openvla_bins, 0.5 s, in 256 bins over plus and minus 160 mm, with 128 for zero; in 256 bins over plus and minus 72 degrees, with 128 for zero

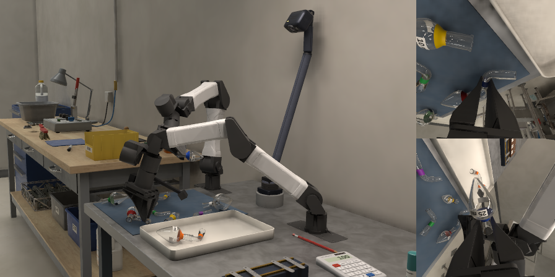R -82 55 1530, 3 65 -76, 29 -73 -62, 18. L -194 247 1451, -32 93 18, -39 4 -92, 12. Camera 1331, 1 -99 -14

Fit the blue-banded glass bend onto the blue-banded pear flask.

146 172 90 126 111 117 50 136 62 105 152 100 130 25
